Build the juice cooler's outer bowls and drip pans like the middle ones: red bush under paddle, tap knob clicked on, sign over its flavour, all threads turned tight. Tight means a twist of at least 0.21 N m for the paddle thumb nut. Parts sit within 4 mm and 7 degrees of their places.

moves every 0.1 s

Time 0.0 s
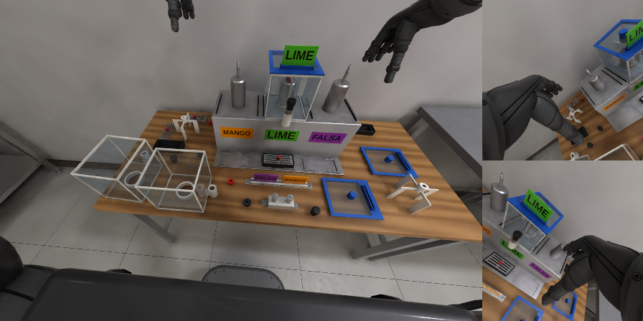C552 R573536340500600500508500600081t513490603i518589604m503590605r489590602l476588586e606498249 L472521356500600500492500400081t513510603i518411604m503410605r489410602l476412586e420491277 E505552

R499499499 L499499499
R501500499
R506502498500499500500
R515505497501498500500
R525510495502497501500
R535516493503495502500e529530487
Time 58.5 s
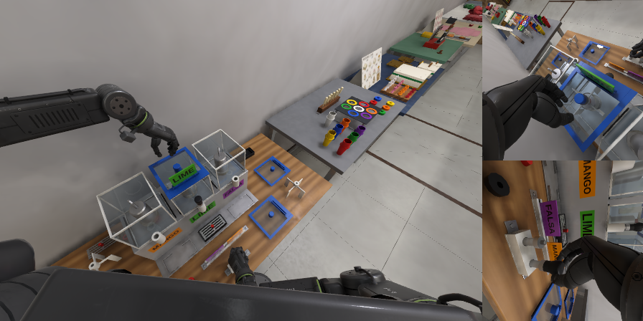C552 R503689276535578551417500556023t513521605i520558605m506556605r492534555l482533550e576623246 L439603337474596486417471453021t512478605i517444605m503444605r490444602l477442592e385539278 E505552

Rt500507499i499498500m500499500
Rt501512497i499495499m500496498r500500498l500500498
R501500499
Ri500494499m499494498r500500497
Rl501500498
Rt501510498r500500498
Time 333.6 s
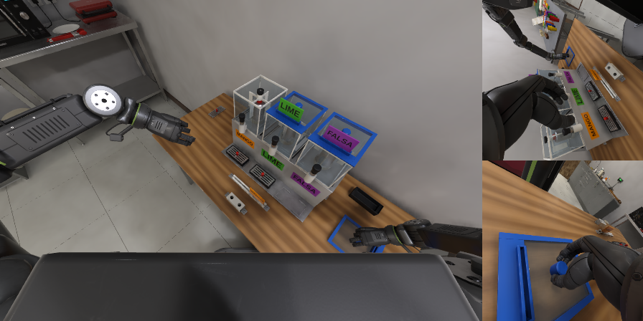C557 R620684268500600500400500501024t513521604i520557605m506558605r491534555l482533550e626573248 L457597333528582550414497552030t512482605i520440605m505440605r492466555l482467550e380560268 E500557

Ri500495500m500496500
Ri500495500m500501500e500501496
Ri500495500
Rt500503500i500499500m500499500
Rt501508499i499498499m499496499r500500499l500500499
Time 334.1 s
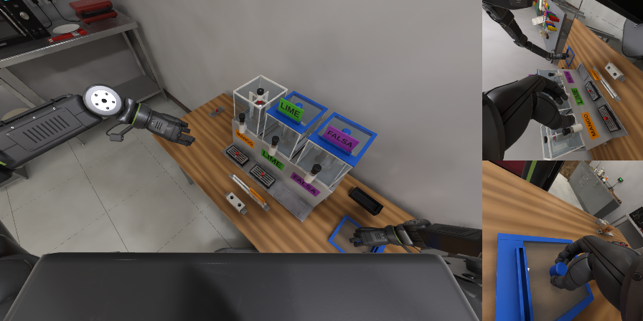C557 R620684268500600500400500501023t513518605i520551606m506557605r491534555l482533550e626574247 L457597333528582550414497552030t512482605i520440605m505440605r492466555l482467550e380560268 E500557

Rr500500497l500500498
Rt500507499i499496499m500496500
Rt500508498i499495498m500496499l501500498
Rt501510498i499494498m500495499r500500498l501501498
R500495499r500500498
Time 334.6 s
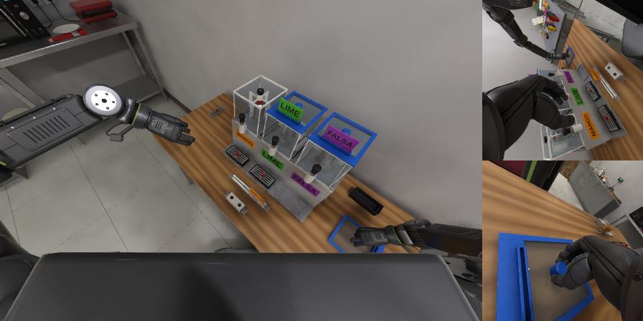C557 R620684268500600500400500501020t512521604i520552605m505554605r492534552l482534547e626574247 L457597333528582550414497552030t512482605i520440605m505440605r492466555l482467550e380560268 E500557

R500490499r500500498l500500498
R500483500r500500498l500500498
R499478501500501500500
R502470505500503500500t501511497r500501498l500500498
R504464509500505500500t501512497i499493498m500495498r500501498l500501498
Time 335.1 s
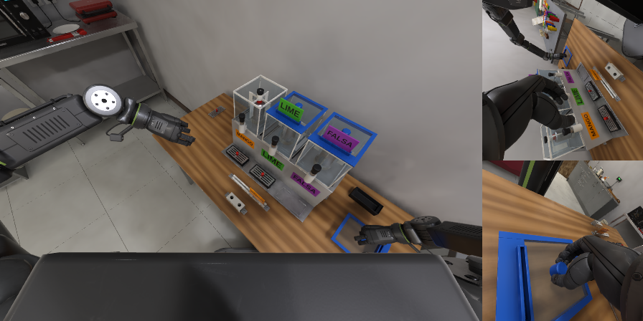C557 R621676269500600500400500503019t513521604i520552605m505554605r492534549l482534544e628567244 L457597333528582550414497552030t512482605i520440605m505440605r492466555l482467550e379560268 E500557

R508457516501508500500t501514497m500494498
R511451522501511500500t501514496m500493497r500501499
R513446527501514501500r500501499
R515443530501515501500
R515442532501516501500
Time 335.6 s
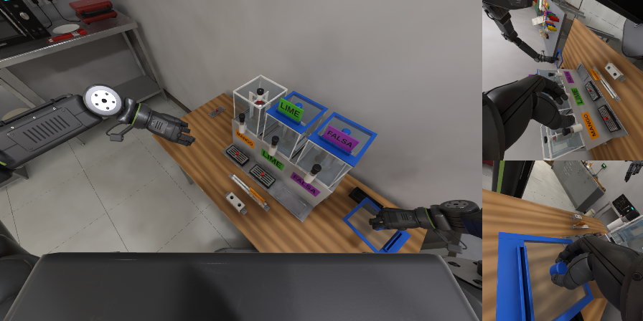C557 R626654280500600501402500521019t513521604i520552605m505554605r492536547l482535543e630553238 L457597333528582550414497552030t512482605i520440605m505440605r492466555l482467550e379560268 E500557

R516444533501517500500
R516453533501517500500
R516466532501516500500
R514489529501514501500
R512509526501513500500
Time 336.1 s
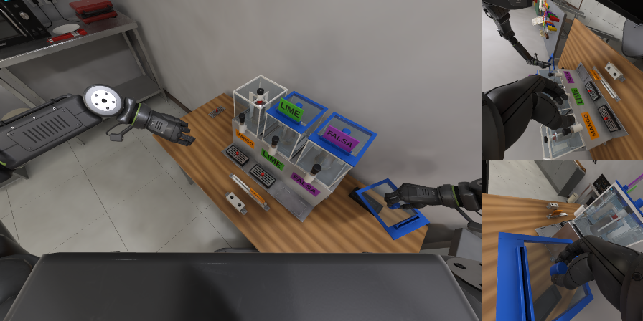C557 R633639294500600502410499544019t513521604i520552605m505554605r492536547l482535543e631547235 L457597333528582550414497552030t512482605i520440605m505440605r492466555l482467550e380560269 E500557

R509528521501511500500
R507536516501509500500
R503528511501506500500
R500510509500504499500
R497483507500503499500
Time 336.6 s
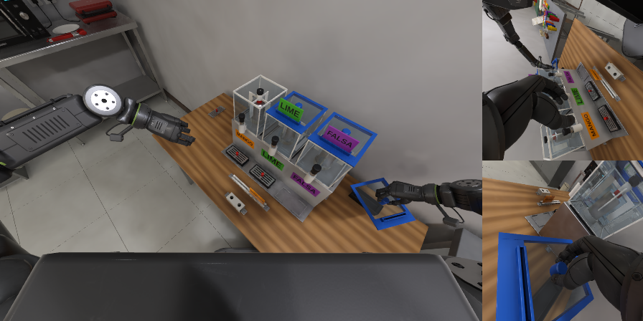C557 R635649301500600502416499553019t513521604i520552605m505554605r492536547l482535543e630556242 L457597333528582550414497552030t512482605i520440605m505440605r492466555l482467550e379560268 E500557

R495460506500503499500
R493442506
R492434505501502500500
R492430505
R492430505500502500500
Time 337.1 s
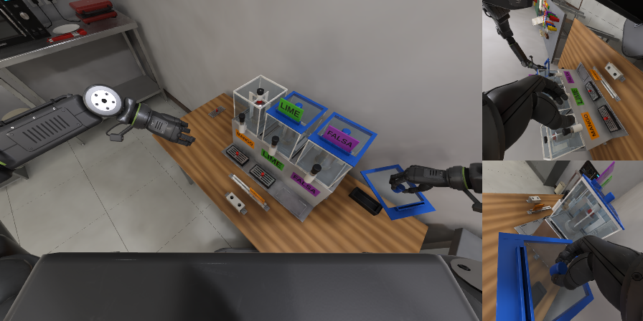C557 R633624304501600503417499556019t513521604i520552605m505554605r492536547l482535543e630545234 L457597333528582550414497552030t512482605i520440605m505440605r492466555l482467550e379560268 E500557

R492430506500502500500
R491431506
R491431506501502501500
R489433507501502501500
R484439512500504500500
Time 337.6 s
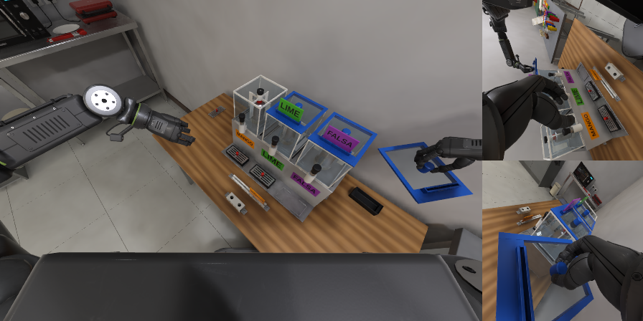C557 R629595307501600503419499559019t513521604i520552605m505554605r492536547l482535543e629535226 L457597333528582550414497552030t512482605i520440605m505440605r492466555l482467550e379560268 E500557

R477446518500506500500
R468457526501508500500
R460466533501509501500
R454475538502511500500
R451480541502512500500
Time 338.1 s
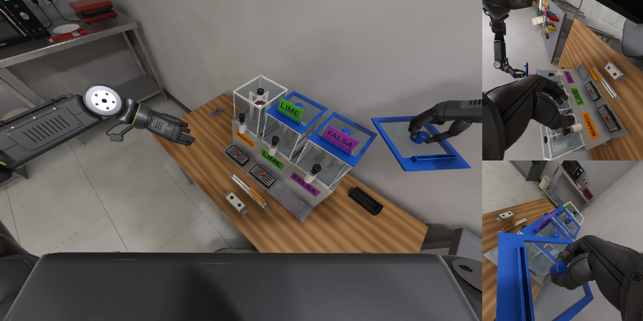C557 R614579320502600503428499569019t513521604i520552605m505554605r492536547l482535543e629535230 L457597333528582550414497552030t512482605i520440605m505440605r492466555l482467550e380560268 E500557

R449483543502513500500
R448485543502513500500
R448486544502514500500
R448485544502514500500e487550567
R447484545502514500500e481531567
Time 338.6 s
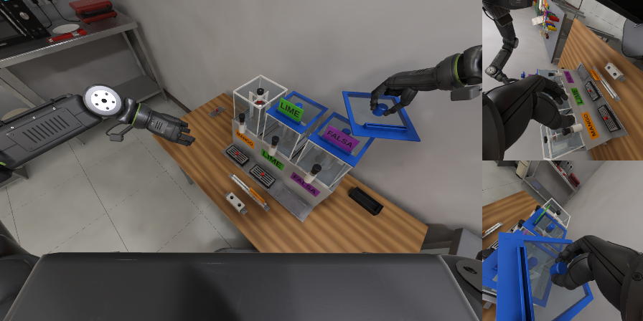C557 R593572340503600504443498582019t513521604i520552605m505554605r492536547l482535543e629555252 L457597333528582550414497552030t512482605i520440605m505440605r492466555l482467550e379560268 E500557

R446483544502513500500e478510563
R446484544502513499500e475497560
R446484543502513499500e473488556
R447486543502513499500e469479555
R447487543501513499500t500514497e467472551
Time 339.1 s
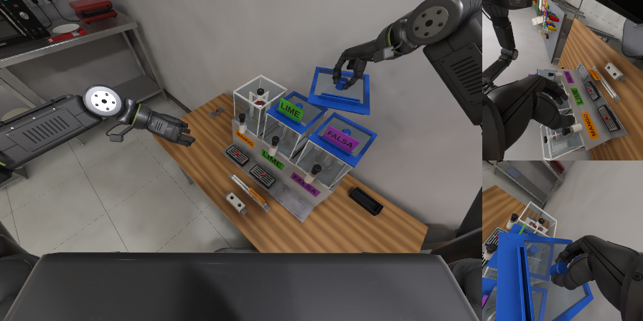C557 R570566359505600505460497592019t513521604i520552605m505554605r492536547l482535543e618555278 L457597333528582550414497552030t512482605i520440605m505440605r492466555l482467550e380560268 E500557

R448489544501513499500e463468547 Le501503501
R448492544501513499500e459466543
R448496544502513499500e454465540
R448499544502513499500e447463538
R449500544502514498500e440470536
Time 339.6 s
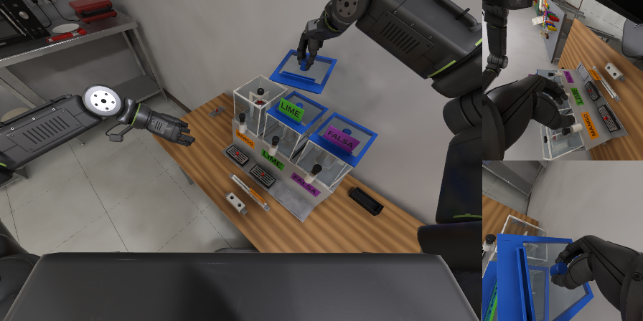C557 R547563379508600505479497598019t512521605i520551605m505554605r492536547l482535543e600540297 L457597333528582550414497552030t512482605i520440605m505440605r492466555l482467550e380561268 E500557

R450502544502514498500e433481535
R453509542501513499500e431492530
R457518538501512499500
R464529532501510499500
R471537525502508499500
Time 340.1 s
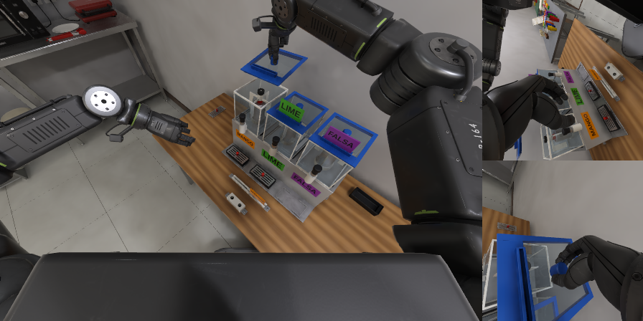C557 R527570396510599504496497600019t512521605i520551605m505554605r492536547l482535543e571536309 L458597332528582550414497552030t512482605i520440605m505440605r492466555l482467550e380561267 E500557

R481543517501506499500
R489544511
R496539505501502500500
R500533502
R502524499
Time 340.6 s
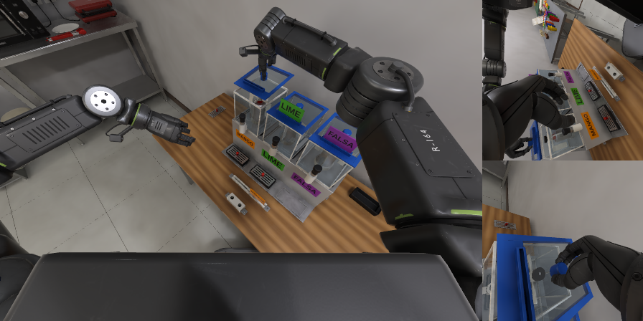C557 R523587401511599504501496600019t512521605i520551605m505554605r492536547l482535543e561545312 L458597332528582550414497552030t512482605i520440605m505440605r492466555l482467550e380561267 E500557

R502518498
R502510498
hold
Rt502514496i499494498m500492496
hold
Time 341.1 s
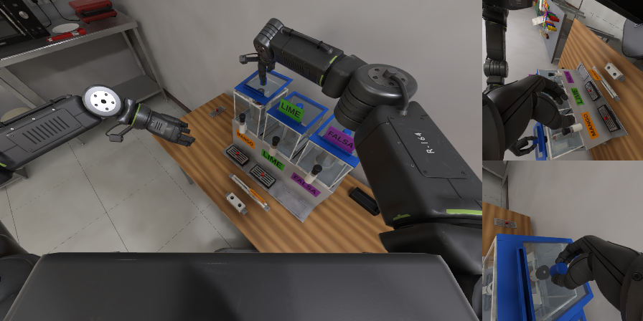C557 R523591401511599505501495600019t512521605i520551605m506553605r492536547l482535543e561548312 L458597332528582550414497552030t512482605i520440605m505440605r492466555l482467550e380561267 E500557

hold
hold
hold
R503498497
hold
hold
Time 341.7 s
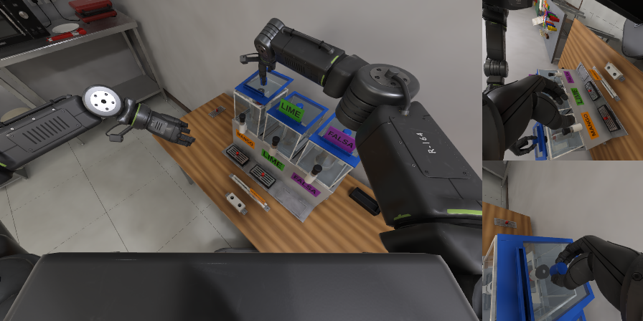C557 R523591400511599505501495600019t512521605i520551605m506553604r492536547l482535543e562548312 L458597332528582550414497552030t512482605i520440605m505440605r492466555l482467550e380561267 E500557

hold
hold
R501499500498501500500
R501500501497502500500
R501502500
R501504499
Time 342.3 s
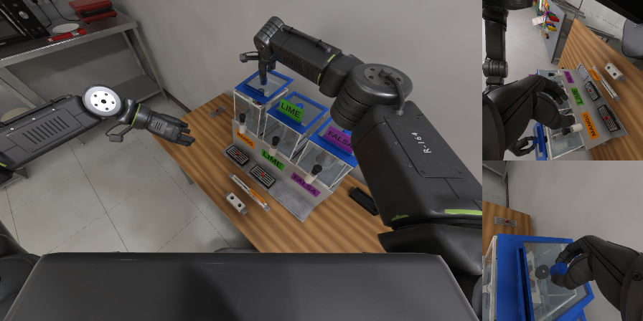C557 R523591401511599502503498600019t512521605i520551605m506553604r492536547l482535543e559548312 L458597332528582550414497552030t512482605i520440605m505440605r492466555l482467550e380561267 E500557

R501506498
R501507498
R500505496
R499502495
R498500494
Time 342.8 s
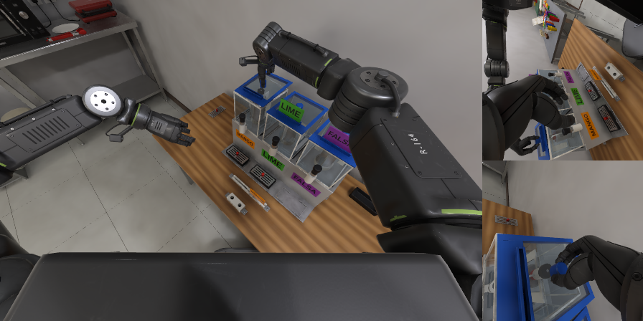C557 R523594401511599502503498600019t512521605i520551605m506553604r492536547l482535543e559549312 L458597332528582550414497552030t512482605i520440605m505440605r492466555l482467550e380561267 E500557

R497499494
R496499497500500501500
R496499499
R497500501500500502500
R499501501501500503500
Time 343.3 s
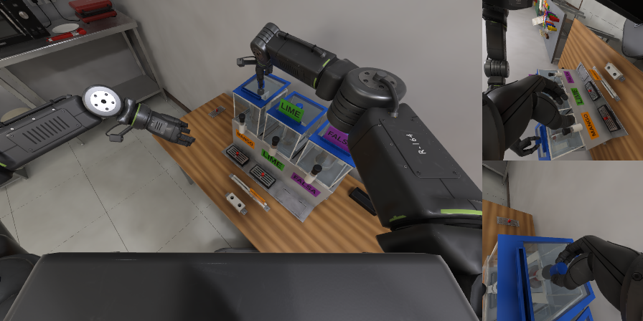C557 R521594400510599502503498600019t512521605i520551605m506553604r492536547l482535543e558549312 L457597332528582550414497552030t512482605i520440605m505440605r492466555l482467550e380561267 E500557

R501503501501500505500
R503505500500500506500
R504506499498500507500
R504506499497500506500
R504504499497500505500
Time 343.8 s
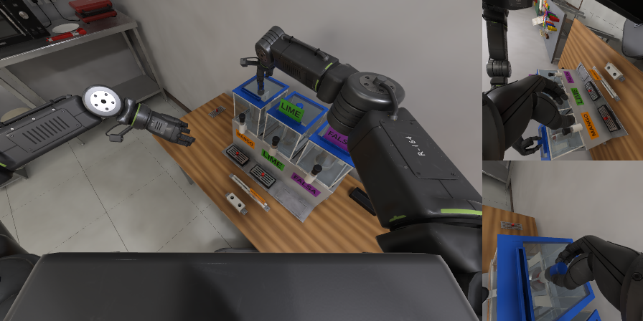C557 R521597401502600500503500600019t512521605i520551605m506553604r492536547l482535543e559552312 L458597332528582550414497552030t512482605i520440605m505440605r492466555l482467550e380561267 E500557

R504502500
R503500499499500501500
hold
hold
hold
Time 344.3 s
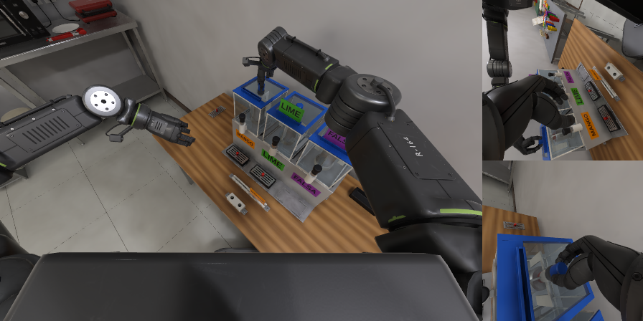C557 R522598402500600498503502600019t512521604i520551605m506553604r492536547l482535543e558552312 L458597332528582550414497552030t512482605i520440605m505440605r492466555l482467550e380561267 E500557

Rt501508498i500497499m499497498 L507505497499496501500t500495499i500504500m500504500
R502498498t500501500i500499500m500499500 L514512496498492501500
R502497498t500499500i500501500m500501500 L523521494496487502500t500498500i500499500m500501500
R502496498t500498500i500502500m501501500 L528526492495484502500t501494499i500501500m500502499l500500499e508506513
R502494498t500498500i500502500m500502500 L532530491494481502500t500499500m500501500l500499500
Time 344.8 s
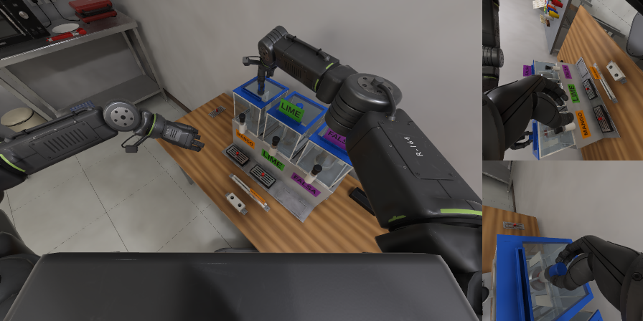C557 R522597402500600498503502600023t512518605i520553605m506555605r492536547l482535543e558552312 L465605331518585550407497538021t513476604i520442605m505443605r492466555l482467550e382563270 E500557

R501491498t500498500i500503500m500503500 L535532490493479502500t500498500m500502500l501500500
R502486497t500497500i500507500m500505500r500500502l500500501 L536534489493478501500t500493498i500504499m500504499r500500498l500500499
R503482495t500499500r500499503l500499505 L537535490493478501500t500501500i500501500m501500500r500501500l500501500
R509479491r500498504 L536535490493478500500t500503501m500499501l500500501
R516479485t500501500i499502500m499502501r500499505l500499502 L537535490493478500500m500498501l500500501
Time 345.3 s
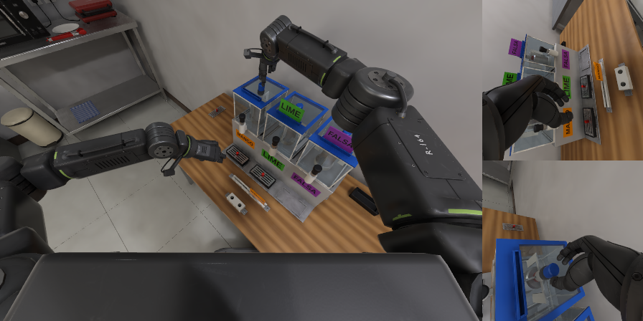C557 R523590400500600498503502600031t512516605i520560605m506560605r492534551l482534547e561549312 L479621327501590543400498506019t513476604i520444605m505444605r492467555l482467550e389571278 E500557

R526481477r500500503l500500501 L537534490493478499500
R534485469r500501503l500500501 L536535490493478499500
R541490462r500500502e561496483 L536535490493478498500
R546494458l501499502e562496477 L535535491493477498500
R548497455r500499501 L535535491494477498500
